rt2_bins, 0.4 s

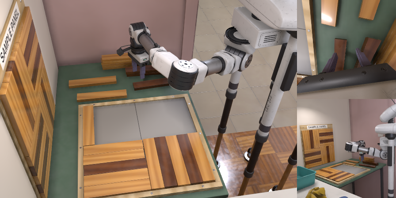R 625 -191 69, 1 0 -100, 30 -95 0, 57. Base. Camera 904 984 977, -20 -72 -67, -96 27 0

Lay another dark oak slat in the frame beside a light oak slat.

0 77 90 130 129 128 73 122 128 128 128
